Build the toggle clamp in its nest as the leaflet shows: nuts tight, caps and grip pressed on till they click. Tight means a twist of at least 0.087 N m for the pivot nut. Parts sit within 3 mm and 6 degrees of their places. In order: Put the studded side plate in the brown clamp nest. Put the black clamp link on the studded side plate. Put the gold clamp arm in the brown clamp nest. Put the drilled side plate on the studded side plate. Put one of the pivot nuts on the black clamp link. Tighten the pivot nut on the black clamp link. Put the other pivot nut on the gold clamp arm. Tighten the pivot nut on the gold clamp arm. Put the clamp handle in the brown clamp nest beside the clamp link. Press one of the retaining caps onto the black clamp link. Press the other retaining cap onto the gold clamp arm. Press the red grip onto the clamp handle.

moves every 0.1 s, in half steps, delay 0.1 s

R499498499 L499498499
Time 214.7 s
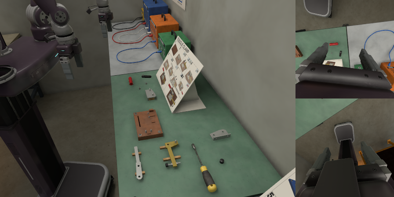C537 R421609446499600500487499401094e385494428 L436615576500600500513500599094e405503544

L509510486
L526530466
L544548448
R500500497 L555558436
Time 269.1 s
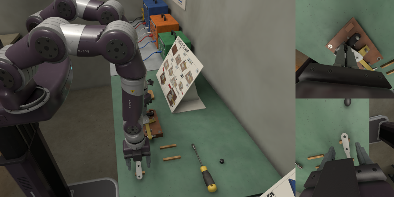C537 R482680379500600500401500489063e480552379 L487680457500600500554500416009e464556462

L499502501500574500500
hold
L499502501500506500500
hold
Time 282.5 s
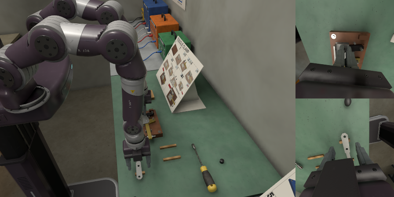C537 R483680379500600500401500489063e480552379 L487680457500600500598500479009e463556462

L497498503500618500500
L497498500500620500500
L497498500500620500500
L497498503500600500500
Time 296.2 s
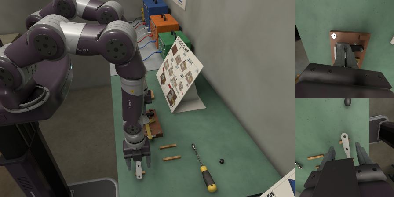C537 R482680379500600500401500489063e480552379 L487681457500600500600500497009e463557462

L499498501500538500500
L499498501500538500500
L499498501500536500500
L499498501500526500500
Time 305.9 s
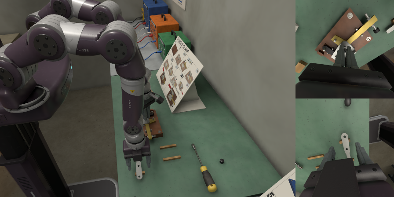C537 R483680379500600500401500489063e480552379 L491676445500600500428500431009e461555454

hold
hold
L497498503
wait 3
L499500501
L499504501
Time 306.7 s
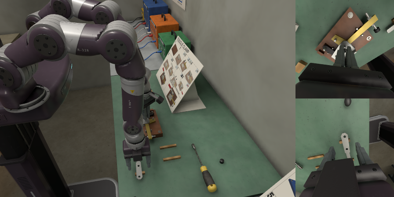C537 R483680379500600500401500489063e480552379 L490676445500600500428500431009e461555454

L499506501
L499508501
L499510501
L499510501
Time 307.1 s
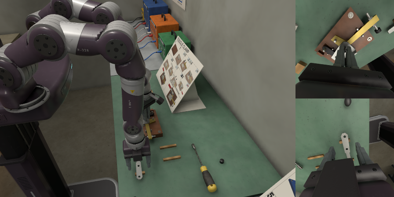C537 R483680379500600500401500489063e480552379 L491677445500600500428500431009e462557454

L499510501
L497510500
L497508500
hold
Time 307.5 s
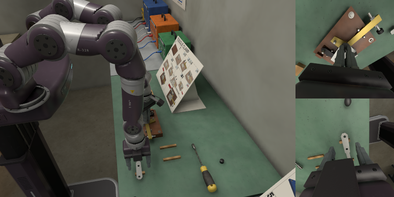C537 R483680379500600500401500489063e480552379 L491680445500600501428500431009e462559454

hold
hold
L497502503499548501500
L497502503497598500500
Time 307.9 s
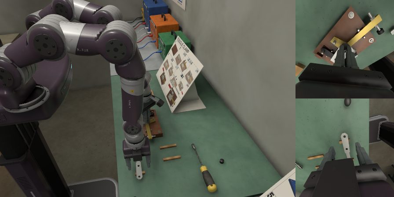C537 R482680379500600500401500489063e480552379 L491680445500600500420500440009e462559454

L497502503499620499500
L497502503500622500500
L499502501500624500500
L499502501500622500500
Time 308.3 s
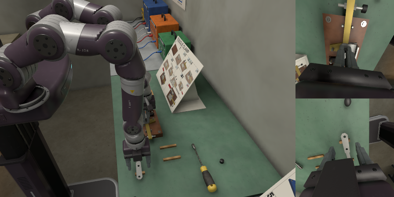C537 R482680379500600501401500489063e480552379 L491680445500600500401500513009e462559454

L499502501500624500500
L497502503500622500500
L497502503500622500500
L499502501500622500500
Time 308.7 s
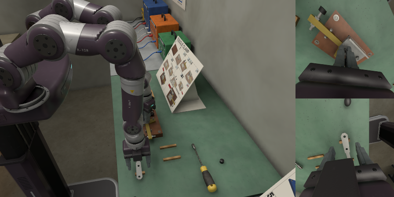C537 R482680379500600501401500489063e480552379 L491680445500600500448500585009e462559454

L499502501500622500500
L499502501499622499500
L499502501499622499500
L497502503500622500500
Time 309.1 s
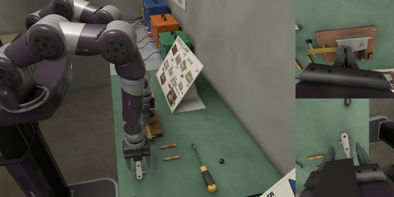C537 R482680379500600500401500489063e480552379 L491680445500600499532500595009e462559454

L497502503500624500500
L497502503500624500500
L499502501500622500500
L499502501499622499500
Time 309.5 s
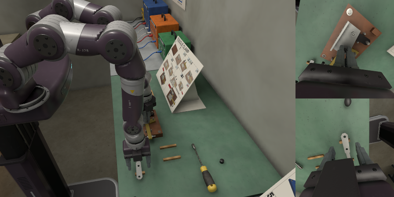C537 R482680379500600501401500489063e480552379 L491680445500600500594500534009e462559454

L499502501499624499500
L499502501500624500500
L497502503500624500500
L497502503499622499500
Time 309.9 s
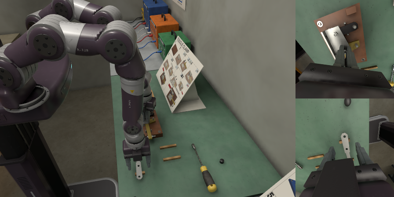C537 R482680379500600500401500489063e480552379 L491680445499600500586500448009e462559454

L497502503499622499500
L497502503499614499500
L499502501500574500500
L499502501500530500500
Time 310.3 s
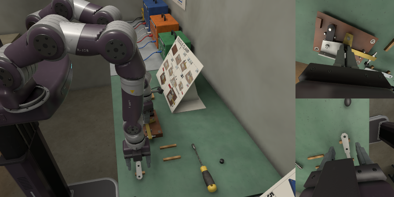C537 R482680379500600501401500489063e480552379 L491680445500600500520500402009e462559454

hold
hold
L499498501
hold
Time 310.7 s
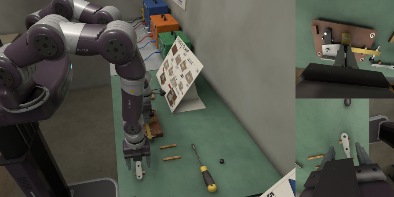C537 R482680379500600500401500489063e480552379 L491680445500600500514500401009e462559454

hold
hold
L499498501500500500510
L499498501500500500506
L499498501500496500500
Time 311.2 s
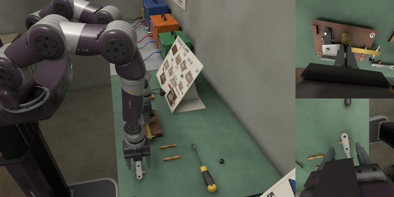C537 R482680379500600500401500489063e480552379 L491680445499600500514500401017e462559454

L497498500500460500500
L496496501500416500500
L496496501500388500500
L497498503500380500500
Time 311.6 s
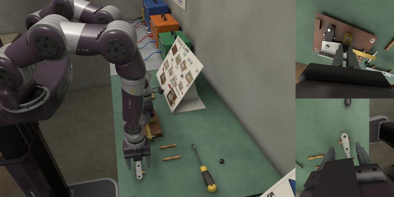C537 R483680379500600500401500489063e480552379 L491680445499600500552500415015e462559454

L499500501500380500500
L499498501500382500500
L497498500501382501500
L496498501501382501500
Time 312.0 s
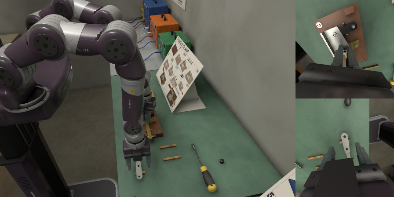C537 R483680379500600500401500489063e480552379 L491680445500600499599500484015e462559454

L499500501500380500500
L499498501500380500500
L499498501500380500500
L497498500500380500500
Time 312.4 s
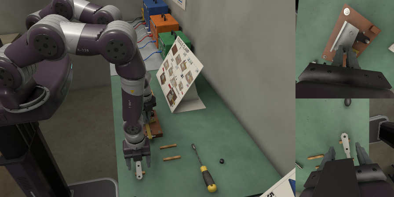C537 R483680379500600500401500489063e480552379 L491680445500600500575500566015e462559454

L497498500500380500500
L499498501500380500500
L499498501500380500500
L497498503500380500500
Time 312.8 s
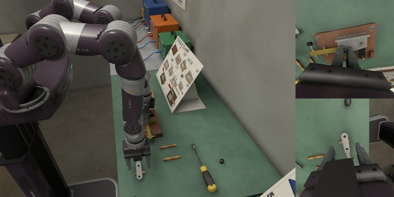C537 R482680379500600500401500489063e480552379 L491680445500600500498500600015e462559454

L496498501500380500500
L497498500500380500500
L497500500500382500500
L499500501500382500500
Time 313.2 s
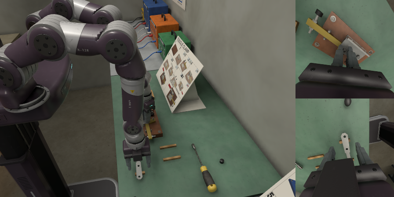C537 R483680379500600500401500489063e480552379 L491680445500600500422500562015e462559454

L499498501500380500500
L499498501500382500500
L499498501499382499500
L499498501500384500500
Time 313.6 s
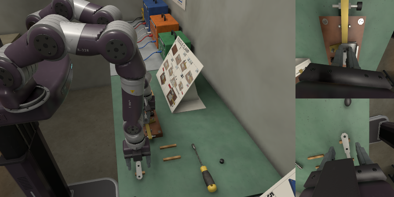C537 R483680379500600500401500489063e480552379 L491680445499600500402499481015e462559454

L499498501500418500500
hold
hold
L497498500500500500500
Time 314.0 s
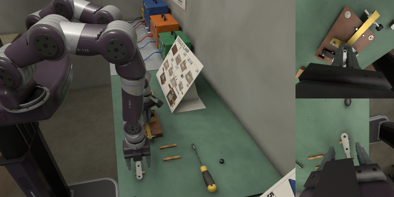C537 R483680379500600500401500489063e480552379 L491680445500600500421499438015e462559454

hold
hold
L499498501500500500485
hold
hold
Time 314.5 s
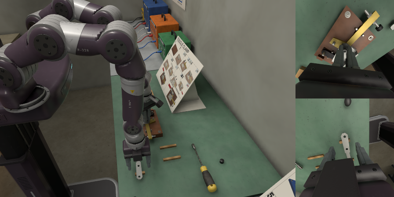C537 R483680379500600500401500489063e480552379 L491680445499600500422499438009e462559454

hold
L497498503500504500500
L499498501501540499500
L499498501500586497500
L499498501499612499500
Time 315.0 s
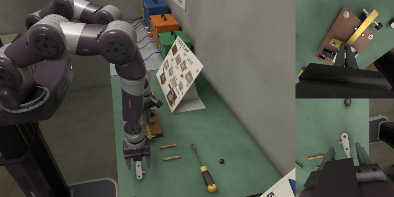C537 R483680379500600501401500489063e480552379 L491680445500600500411500455009e462559454

L497498503500618500500
L497498503500620500500
L497498503500618500500
L497498503500620500500
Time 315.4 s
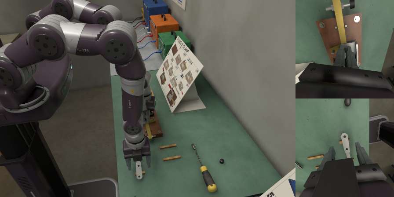C537 R483680379500600501401500489063e480552379 L491680445501600500408501539009e462559454

L497498503500618500500
L499498501500618500500
L499498501500618500500
L499498501500620500500
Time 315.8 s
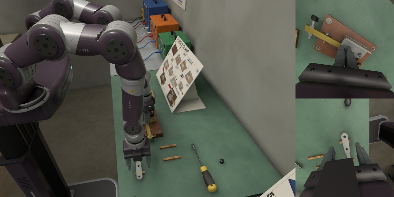C537 R483680379500600501401500489063e480552379 L491680445500600500470500595009e462559454

L497498503500620500500
L497498503500620500500
L497498503500618500500
L497498503501618499500
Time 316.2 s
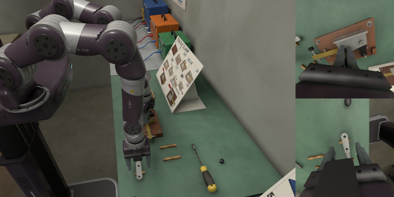C537 R483680379500600501401500489063e480552379 L491680445500600500554500584009e462559454

L499498501501620499500
L499498501500622500500
L499498501500620500500
L497498503500618500500
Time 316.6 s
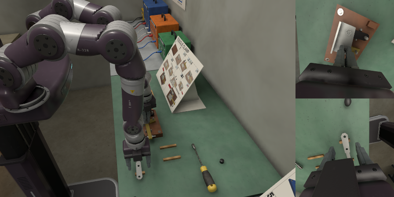C537 R482680379500600500401500489063e480552379 L491680445500600500599500513009e462559454

L497498503500620500500
L497498503500620500500
L497498503500618500500
L499498501500618500500
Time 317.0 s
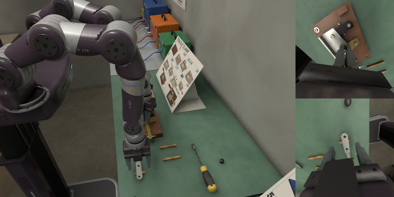C537 R483680379500600501401500489063e480552379 L491680445500600500574500432009e462559454

L499498501499618499500
L497498503499580499500
L497498503500534500500
hold
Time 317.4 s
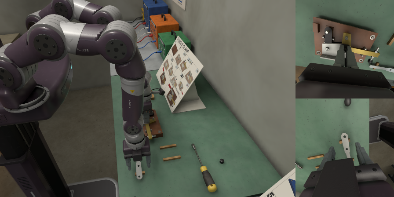C537 R483680379500600501401500489063e480552379 L491680445500600500515500401009e462559454

hold
L497498503500500500500
L499498501500500500510
L499498501500500500506
hold
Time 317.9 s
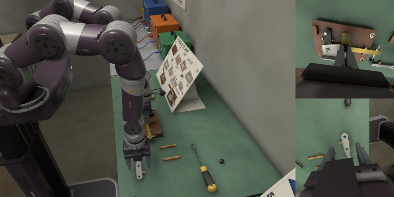C537 R483680379500600501401500489063e480552379 L491680445500600500514500401016e462559454

hold
L496498501500496500500
L496498501500460500500
L497498500500414500500
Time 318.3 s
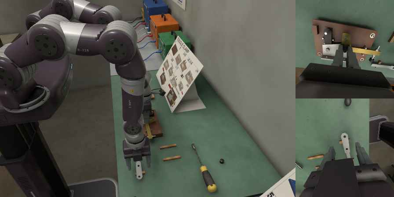C537 R483680379500600500401500489063e480552379 L491680446500600500525500403015e462559454

L499498501500388500500
L499498501500382500500
L499498501501382499500
L499498501501382499500
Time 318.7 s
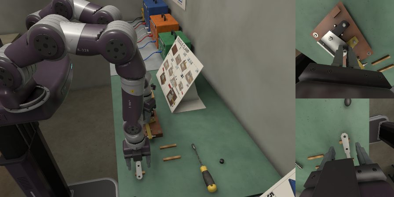C537 R483680379500600500401500489063e480552379 L491680446500600500589500454015e462559454

L497498500500380500500
L497498500500380500500
L499498501500382500500
L499498501499380499500
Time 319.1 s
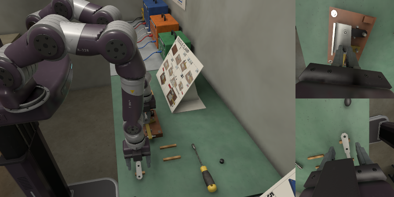C537 R483680379500600500401500489063e480552379 L491680445500600500592500538015e461559454

L497498503499382499500
L496498501500380500500
L497498500500382500500
L499498501500380500500
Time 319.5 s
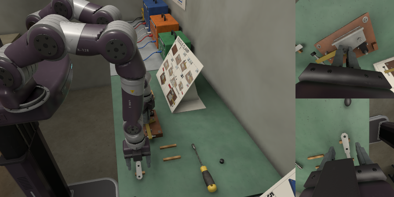C537 R482680379500600500401500489063e480552379 L491680445500600500531499595015e461559454

L499498501500380500500
L499498501499380499500
L497498500499380499500
L497498500499380499500
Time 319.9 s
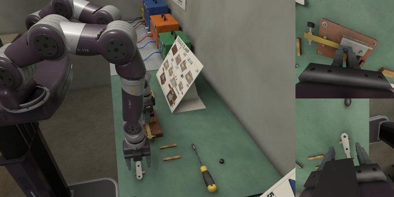C537 R483680379500600500401500489063e480552379 L491680445501600500446500584015e461559454

L499498501500382500500
L499498501500382500500
L499500501499380499500
L497500500499382499500
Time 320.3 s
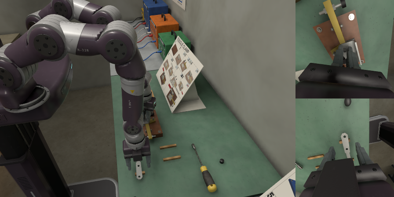C537 R483680379500600500401500489063e480552379 L491680445500600500401500513015e461559454

L496498501500382500500
L497498503500384500500
L499498501499420499500
L499498501499466499500
